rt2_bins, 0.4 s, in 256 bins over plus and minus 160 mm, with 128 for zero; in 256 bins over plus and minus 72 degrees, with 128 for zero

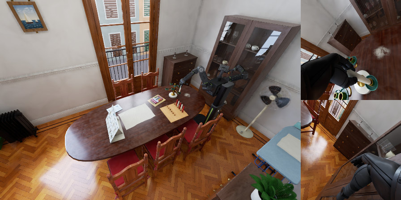R 215 -645 343, 0 0 -100, 100 0 0, 81, tips 13 -10 103, 18 89 104, 3 90 105, -11 90 102, -24 88 86. L 389 409 296, 6 3 -100, -72 70 -2, 13, tips 12 -26 104, 19 -51 105, 5 -52 104, -8 -36 47, -18 -35 42. Base. Camera -796 1778 1497, 63 -41 -66, -52 -85 3

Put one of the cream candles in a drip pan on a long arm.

0 128 128 128 128 128 128 0 128 128 128 128 128 128 128 128 128 128 128 128 128 128 128 129 128 126 128 129 128 255 128 128 128 128 128 128 128 128 128 128 128 128 128 128 128 128 128 128
